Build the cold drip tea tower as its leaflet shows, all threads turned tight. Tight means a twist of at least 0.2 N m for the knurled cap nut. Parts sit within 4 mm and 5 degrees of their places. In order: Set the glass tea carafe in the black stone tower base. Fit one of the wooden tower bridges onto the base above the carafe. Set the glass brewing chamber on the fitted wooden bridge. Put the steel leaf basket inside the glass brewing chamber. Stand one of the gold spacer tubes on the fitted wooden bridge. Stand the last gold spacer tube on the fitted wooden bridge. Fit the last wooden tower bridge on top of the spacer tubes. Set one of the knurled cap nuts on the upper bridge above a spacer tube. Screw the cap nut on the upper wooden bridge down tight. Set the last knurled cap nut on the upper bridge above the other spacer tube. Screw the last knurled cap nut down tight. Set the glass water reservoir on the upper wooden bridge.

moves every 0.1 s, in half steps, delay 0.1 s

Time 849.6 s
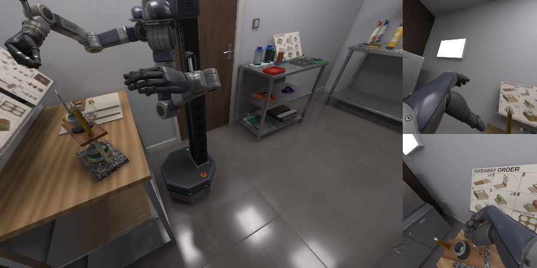C539 R352530398559564450431508428000t515542624i524550625m506550625r490541561l479540555e337530514 L450544365405526483506568573096t515512623i521394624m504394625r487393622l472396602e451596425

hold
hold
hold
hold
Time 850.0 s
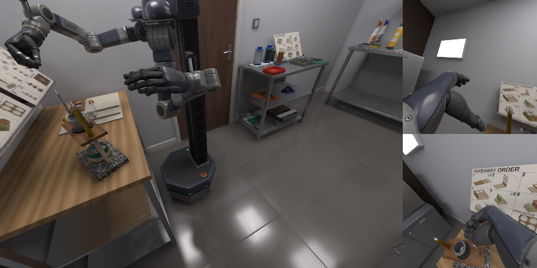C539 R352530398559564450431508428000t515542624i524550625m506550625r490541561l479540555e337530514 L450544365405526483506568573096t515512623i521394624m504394625r487393622l472396602e451596425

R501498506
R503498517501498502500t500501499i500501500m500501500l500500501 L500502496502502492500
R507498531501498506500t500492500i501509501m500510501r500500502l500500502 L500506488505502485500
R510496545503496510500t500482500i501518501m500516500r500498503 L500512481507504477500e516488456
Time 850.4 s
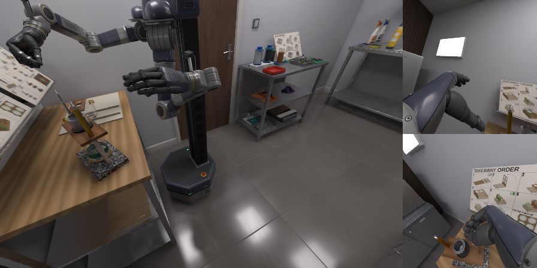C539 R352530401558565451431507428000t515540624i524553625m506553625r490541562l478540556e336530516 L450545363406532485510566575096t515512623i521394624m504394625r487393622l472396602e451595421

R514494559504494511500t500481500i501520500m500519500r500498503l500500502e488490542 L501516474508506470500e528486453
R514490571505492516500t500487500i499513500r500500502l500500502e487486549 L502516471510506466500e536484458
R516490579505490520500i499506499m500507500e489486553 L502516471512506465500e540484465
R517490580506488522500r500501501 L501516469510506466500e543484470
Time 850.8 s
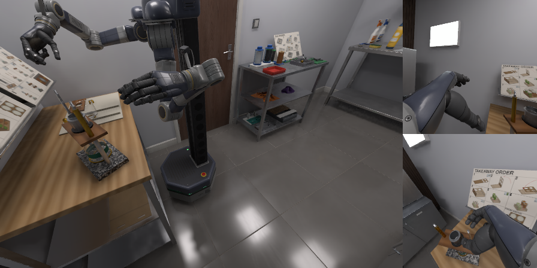C539 R355529415552574457435501424035t515522624i524572626m506572625r490540565l478540558e334528527 L450550357417555493529555578096t515512623i521394624m504394625r487393622l472396602e459591412

R517490580507486524500r500500501l501500501 L498518469510506466500e545484474
R518490578507486524500 L498520469511506463500e544482476
R517490576505488525500l500499501 L498518469509506464500e545480478
R519490575504488526500l500499501 L498518469510506466500e542478477
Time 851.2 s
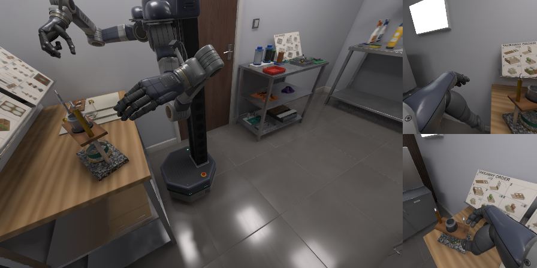C539 R359527432541584465443494418037t515521624i524573625m506573625r490540566l479540559e333524538 L450555349434575502547538580096t515512623i521394624m504394625r487393622l472396602e469587406

R519490575504486526500 L498520469510504466500
R516490574504486526500 L498520469509504464500
R516490574504488526500 L495518468509506464500e532470472
R518490573503488524500 L495520468510506466500e533468473
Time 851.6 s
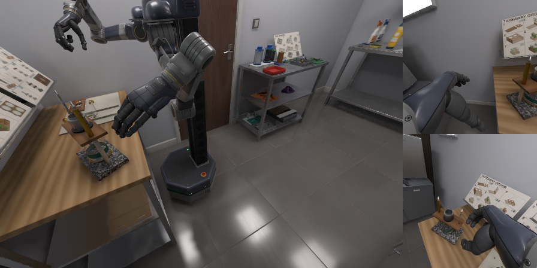C539 R362526448526592470453485413037t515521624i524573625m506573625r490540566l479539560e334522550 L450560342457590511558518580096t515512623i521394624m504394625r487393622l472396602e475581399

R519490575501488525500 L498522469510506466500
R519490579501488525500 L498520469510506466500
R517492580500488523500 L496520470509506464500
R518492582499488522500e522512561 L493520469509506464500e518462471
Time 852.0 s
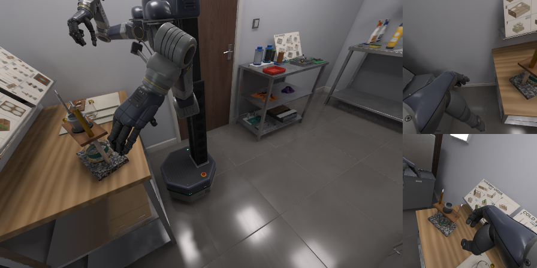C539 R366524465510596472464478409037t515521624i524573625m506573625r490540566l479539560e338523562 L450566335483596521563495577096t515512623i521394624m504394625r487393622l472396602e478573392

R518492582499488522500 L495522468510506466500e521460473
R516492574500490519500 L499522470508506467500
R514492564499492514500 L497520472508506470500
R511494549499494510500 L496516477508504474500
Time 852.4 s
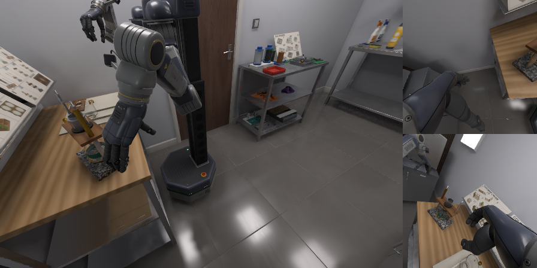C539 R369523481497596472474472407037t515521624i524573625m506573625r490540566l479539560e343527574 L450571328509596528563473573096t515512623i521394624m504394625r487393622l472396602e480565385

R507496535 L498512485505504481500
R505496520500498500500 L499506494
R503498510500498500500 L500500500499500498500
R502498503
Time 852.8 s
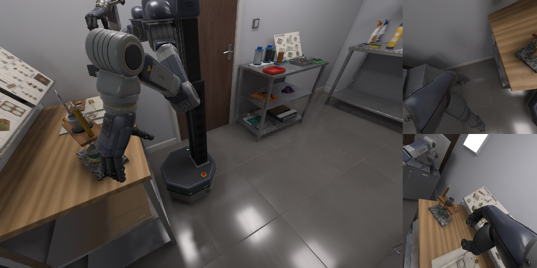C539 R370522486496596471477471407037t515521624i524573625m506573625r490540566l479539560e345530576 L450573325518594530561465571096t515512623i521394624m504394625r487393622l472396602e479562383

hold
hold
hold
R501500502 L502498503
L503496505
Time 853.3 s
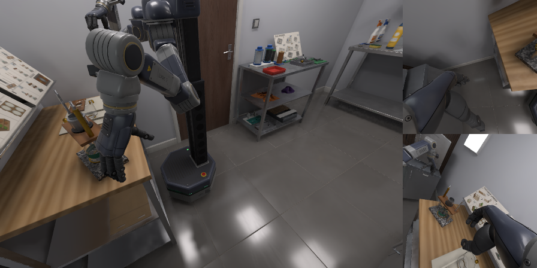C539 R370522485496596471477471407037t515521624i524573625m506573625r490540566l479539560e345530576 L450573325518594530561465571096t515512623i521394624m504394625r487393622l472396602e479563383

hold
hold
hold
L511508498501498495500
L522518494505496488500
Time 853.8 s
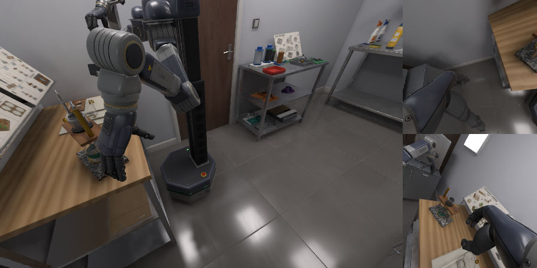C539 R370522485496596471477471407037t515521624i524573625m506573625r490540566l479539560e345530576 L450573326518594530561465571096t515512623i521394624m504394625r487393622l472396602e479562383

L536528490508494482500
L546538487509494476500
L553544483511492471500
L556548481511490468500
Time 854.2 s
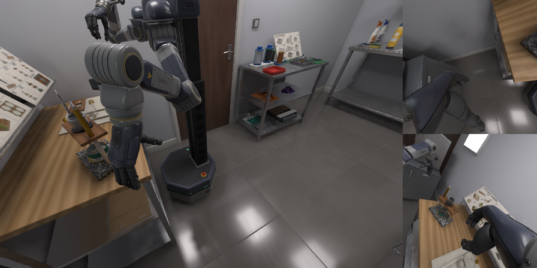C539 R370522485496596471477471407037t515521624i524573625m506573625r490540566l479539560e345530576 L459580323531587537551452571096t515512623i521394624m504394625r487393622l472396602e480560382

L557550483511492468500
L557550483511492471500
L558548480511490471500
L559548482509492469500
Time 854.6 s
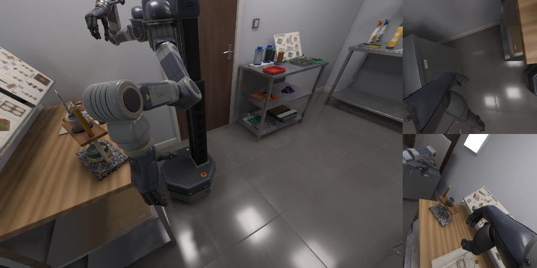C539 R370522485496596471477471407037t515521624i524573625m506573625r490540566l479539560e345530576 L472591318547574548532435569096t515512623i521394624m504394625r487393622l472396602e479557380

L555546484509492469500
L549544485510492473500
L540532488507494480500
L526520494504498486500
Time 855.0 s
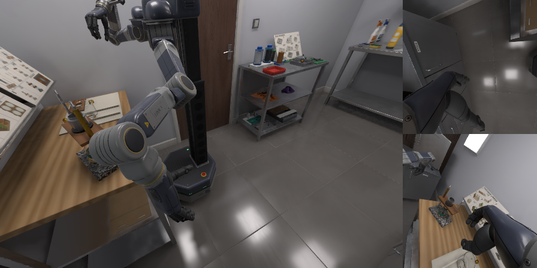C539 R370522485496596471477471407037t515521624i524573625m506573625r490540566l479539560e345530576 L484601314558558557512424564096t515512623i521394624m504394625r487393622l472396602e473551375

L512508497500500493500
hold
hold
hold
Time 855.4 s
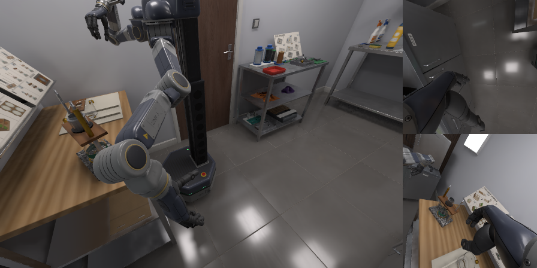C539 R370522485496596471477471407037t515521624i524573625m506573625r490540566l479539560e345530576 L487603313561554558508423564096t515512623i521394624m504394625r487393622l472396602e472550375

B500502503
B499504509
B498508516
B498511523
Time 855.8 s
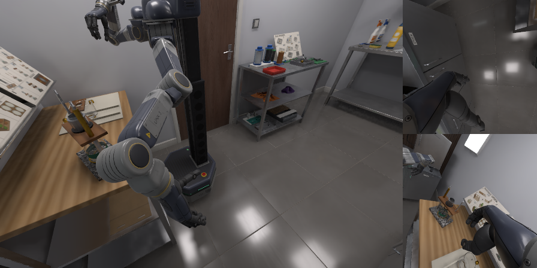C539 R371522483497596471479471407037t515521624i524573625m506573625r490540566l479539560e344530572 L490602313560555559507424564096t515512623i521394624m504394625r487393622l472396602e476551374

B497514529
B496517535
B496521541
B495523547
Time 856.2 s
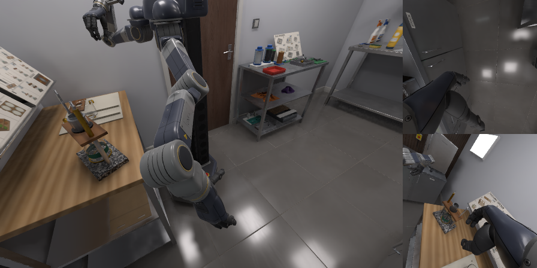C539 R377522470499596471488471405037t515521624i524573625m506573625r490540566l479539560e342530554 L513602313554555564501424565096t515512623i521394624m504394625r487393622l472396602e494551372

B494525552
B493528557
B493530562
L504500502 B492532566
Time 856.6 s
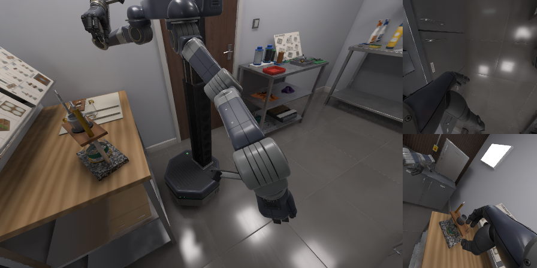C539 R391522449504596471504471404037t515521624i524573625m506573625r490540566l479539560e342530525 L551602317543555572490424564096t515512623i521394624m504394625r487393622l472396602e524551372

B491534570
B491536573
B491537576
B490538578
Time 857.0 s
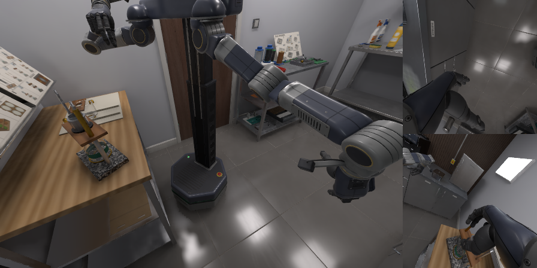C539 R414522426510596473525471407037t515521624i524573625m506573625r490540566l479539560e350530489 L599603332526555580476424560096t515512623i521394624m504394625r487393622l472396602e562551380

B490539580
B490539582
B489539583
B489540583
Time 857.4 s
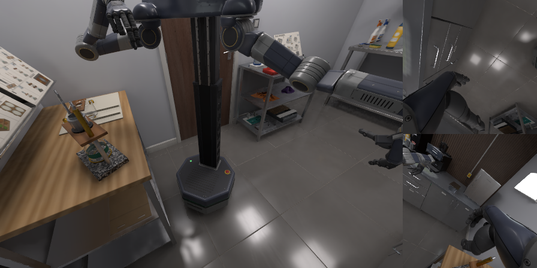C539 R446522406517596477547471416037t515521624i524573625m506573625r490540566l479539560e368530451 L649603361505555584462423552096t515512623i521394624m504394625r487393622l472396602e601551399

B490540582
B490540582
L497498502 B490539581
B490538579
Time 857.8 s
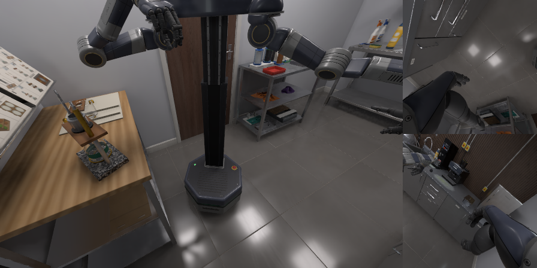C539 R482522395522596482567471431037t515521624i524573625m506573625r490540566l479539560e396530419 L690603403483555582450423541096t515512623i521394624m504394625r487393622l472396602e634551428

B490537576
B491536573
B491534570
B492532566
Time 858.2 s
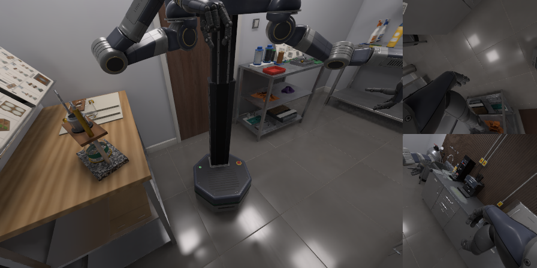C539 R517522394526596487581471448037t515521624i524573625m506573625r490540566l479539560e426530397 L717603450465555576442423528096t515512623i521394624m504394625r487393622l472396602e656551460

B493530562
B493527557
B494525552
B495523547
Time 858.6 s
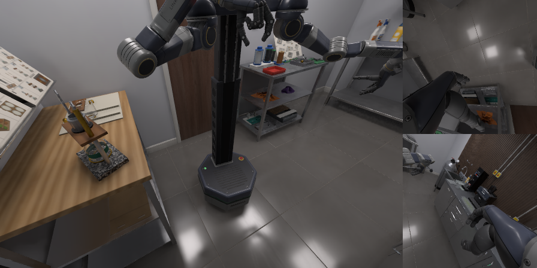C539 R544522398528596492589471464037t515521624i524573625m506573625r490540566l479539560e453530385 L730603491451555568438423517096t515512623i521394624m504394625r487393622l472396602e668551488

B496520542
B496517536
B497515529
B498512522
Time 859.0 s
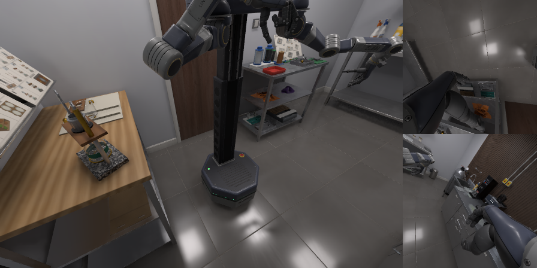C539 R562522404528596496593471476037t515521624i524573625m506573625r490540566l479539560e472530380 L735603519443555562436423509096t515512623i521394624m504394625r487393622l472396602e674551506

B498508516
B499504510
hold
hold
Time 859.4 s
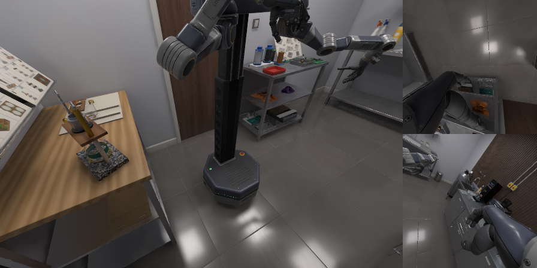C539 R568522407529596497594471480037t515521624i524573625m506573625r490540566l479539560e477530379 L736603529441555559436423506096t515512623i521394624m504394625r487393622l472396602e675551512

hold
hold
hold
hold
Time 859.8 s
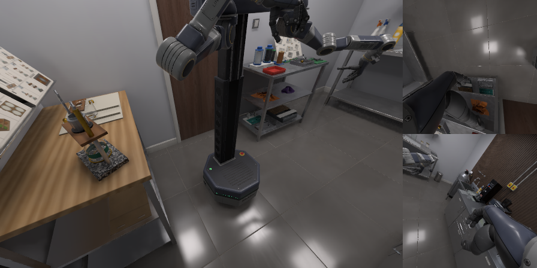C539 R567522406529596497594471479037t515521624i524573625m506573625r490540566l479539560e477530379 L735603528441555559436424506096t515512623i521394624m504394625r487393622l472396602e675551512

R497504502 L498502501
R496510500e500512500 L496508500e502510499
R495516499e500518500 L496514500e500520500
R496520500e500522500 L496520500e500524500
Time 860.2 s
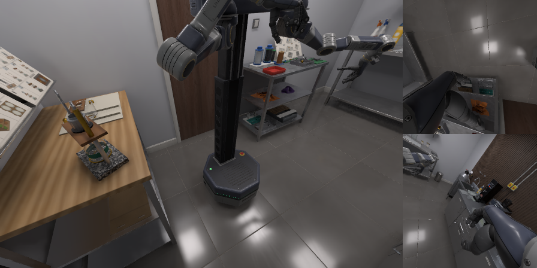C539 R567524407529596497594471480037t515521624i524573625m506573625r490540566l479539560e477532379 L735604528441555559436424506096t515512623i521394624m504394625r487393622l472396602e675553512

R498526501e502528499 L498526501e502528499
R498534501e502536499 L498534501e502534499
R496540500e500542500 L498538501e501540497
R496544500e498546501 L498542501e501542497
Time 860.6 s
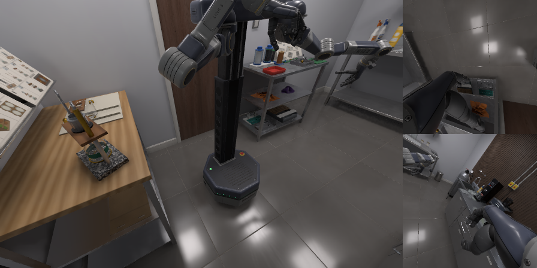C539 R567532406529596497594471480037t515521624i524573625m506573625r490540566l479539560e477540379 L736613528441555559436424506096t515512623i521394624m504394625r487393622l472396602e675560511

R496550500e498552501 L496548500e501544497
R497550502e501550502 L496548500e501542497
R497542502e500544500 L497540499e501540497
R497540502e500542500 L498538501e501540497
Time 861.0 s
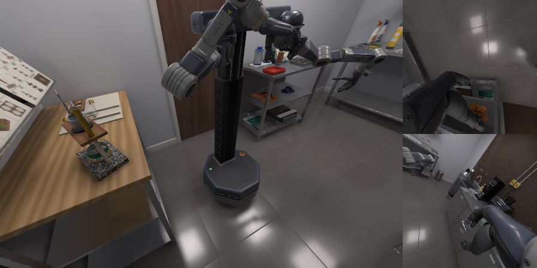C539 R567542406529596497594471479037t515521624i524573625m506573625r490540566l479539560e477550379 L735622528441555559436423506096t515512623i521394624m504394625r487393622l472396602e675570511

R497540502e500542500 L498538501e502540499
R497540502e500542500 L496540500e500540500
R496536500e500538500 L497536502e500538500
R497536499e502536499 L498534501e502538499
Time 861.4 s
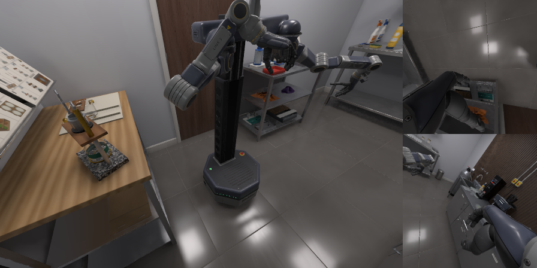C539 R567551407529596497594471480037t515521624i524573625m506573625r490540566l479539560e477559379 L735631528441555559436423506096t515512623i521394624m504394625r487393622l472396602e675579511

R498538501e502540499 L498536501e502540499
R497542502e500542500 L497540499e501542497
R496540500e500542500 L497538499e500540500
R496540500e500542500 L496540500e500540500
